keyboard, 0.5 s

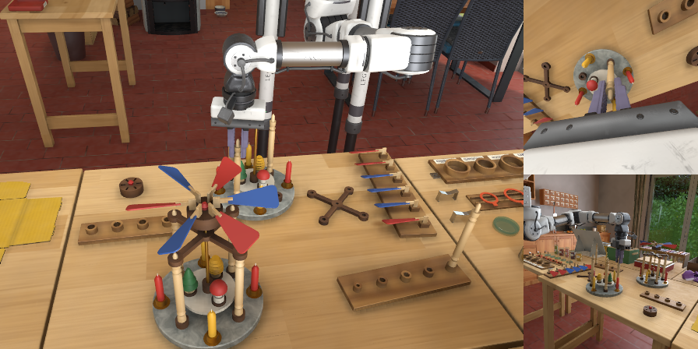R -30 534 806, -1 100 0, -100 -1 3, 15. Base. Camera 703, 3 59 80, 100 -5 0

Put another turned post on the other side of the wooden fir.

> z14
